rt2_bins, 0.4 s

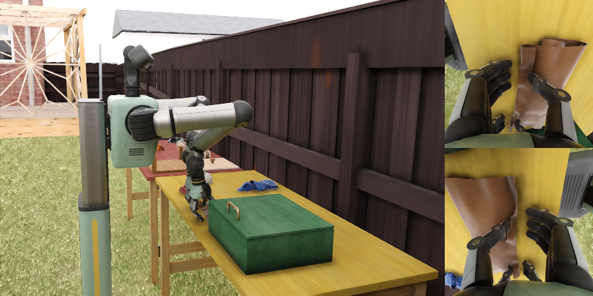R 341 -78 26, 19 0 -98, -98 0 -19, 26, tips 0 -23 145, 23 20 146, 0 21 146, -23 20 146. L 355 78 26, 19 1 -98, 98 1 19, 27, tips 0 23 145, 23 -20 146, 0 -21 147, -23 -21 147. Base. Camera -126 -1734 634, 31 94 -18, 95 -31 1

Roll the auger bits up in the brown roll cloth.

0 130 128 134 128 128 128 198 128 128 128 128 128 128 128 128 128 128 128 128 129 128 133 128 128 128 197 128 128 128 128 128 128 128 128 128 128 128 128 128 128 128
